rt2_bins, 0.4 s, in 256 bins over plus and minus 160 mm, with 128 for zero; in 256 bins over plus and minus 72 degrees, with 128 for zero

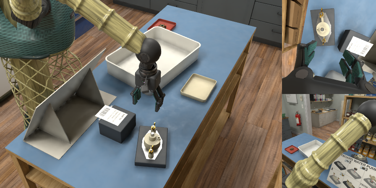R 704 -637 191, 1 0 -100, -95 30 -1, 80. Base. Camera 799 -1484 989, -11 74 -67, 99 14 0

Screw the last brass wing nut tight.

0 115 133 139 128 128 128 72 128 128 128
